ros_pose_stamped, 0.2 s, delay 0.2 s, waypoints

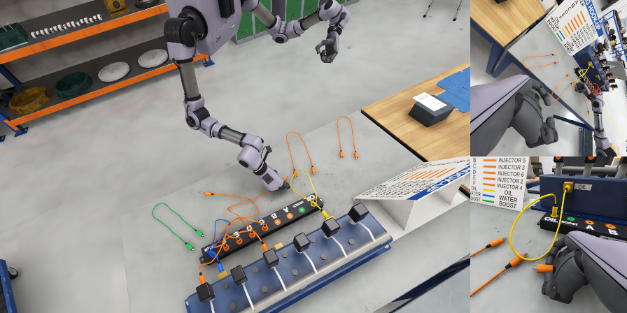R 537 -353 -1, 21 48 -85, 86 -51 -8, 1, tips 14 33 108, 22 55 109, 5 43 68, -11 40 60, -27 37 55. L 455 201 272, -49 -85 -18, -67 24 70, 12, tips 15 -28 109, 23 -65 110, 5 -44 74, -11 -40 66, -27 -38 59. Base. Camera 727 -846 893, -41 46 -79, 84 52 -13
right_pose: {position: {x: 0.5371, y: -0.3531, z: -0.0013}, orientation: {x: -0.842, y: -0.465, z: -0.217, w: 0.168}}
right_gripper: {position: 0.0010}
right_thumb: {thumb_x: 0.0139, thumb_y: 0.0333, thumb_z: 0.1076}
right_index: {index_x: 0.0216, index_y: 0.0554, index_z: 0.1087}
right_middle: {middle_x: 0.0050, middle_y: 0.0433, middle_z: 0.0678}
right_ring: {ring_x: -0.0114, ring_y: 0.0402, ring_z: 0.0598}
right_little: {little_x: -0.0271, little_y: 0.0374, little_z: 0.0547}
left_pose: {position: {x: 0.4554, y: 0.2006, z: 0.2720}, orientation: {x: 0.612, y: -0.463, z: 0.082, w: 0.636}}
left_gripper: {position: 0.0116}
left_thumb: {thumb_x: 0.0155, thumb_y: -0.0278, thumb_z: 0.1085}
left_index: {index_x: 0.0225, index_y: -0.0651, index_z: 0.1099}
left_middle: {middle_x: 0.0050, middle_y: -0.0436, middle_z: 0.0740}
left_ring: {ring_x: -0.0113, ring_y: -0.0401, ring_z: 0.0658}
left_little: {little_x: -0.0270, little_y: -0.0376, little_z: 0.0593}
base: {forward: 0.0000, left: 0.0000, turn_left: 0.000}

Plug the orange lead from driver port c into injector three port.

right_pose: {position: {x: 0.5342, y: -0.3594, z: 0.0395}, orientation: {x: -0.842, y: -0.464, z: -0.217, w: 0.169}}
right_gripper: {position: 0.0000}
right_thumb: {thumb_x: 0.0174, thumb_y: 0.0490, thumb_z: 0.1008}
right_index: {index_x: 0.0206, index_y: 0.0413, index_z: 0.1004}
right_middle: {middle_x: 0.0050, middle_y: 0.0433, middle_z: 0.0639}
right_ring: {ring_x: -0.0115, ring_y: 0.0414, ring_z: 0.0563}
right_little: {little_x: -0.0271, little_y: 0.0384, little_z: 0.0521}
left_pose: {position: {x: 0.4553, y: 0.2011, z: 0.2729}, orientation: {x: 0.612, y: -0.463, z: 0.082, w: 0.636}}
left_gripper: {position: 0.0128}
left_index: {index_x: 0.0225, index_y: -0.0645, index_z: 0.1104}
left_middle: {middle_x: 0.0050, middle_y: -0.0444, middle_z: 0.0732}
left_ring: {ring_x: -0.0115, ring_y: -0.0404, ring_z: 0.0656}
left_little: {little_x: -0.0274, little_y: -0.0378, little_z: 0.0589}
base: {forward: 0.0001, left: -0.0004, turn_left: 0.000}
